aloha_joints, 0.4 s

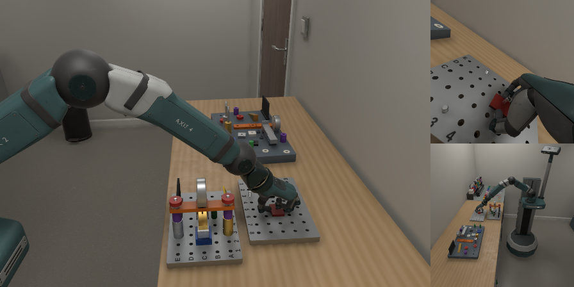R joints 75 52 80 10 18, 266 -667 17, 19 2 -98, 1 -100 -2, 16, tips 18 25 107, 18 67 108, 6 45 63. Torso joints 620. Base. Camera -434 -477 596, 89 -4 -46, -5 -100 -2
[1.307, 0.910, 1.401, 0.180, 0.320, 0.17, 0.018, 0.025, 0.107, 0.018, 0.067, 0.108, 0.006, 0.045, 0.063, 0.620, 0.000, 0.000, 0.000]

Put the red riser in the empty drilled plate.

[1.305, 0.912, 1.403, 0.176, 0.321, 0.19, 0.018, 0.023, 0.107, 0.018, 0.069, 0.108, 0.006, 0.045, 0.062, 0.620, 0.000, 0.000, 0.000]
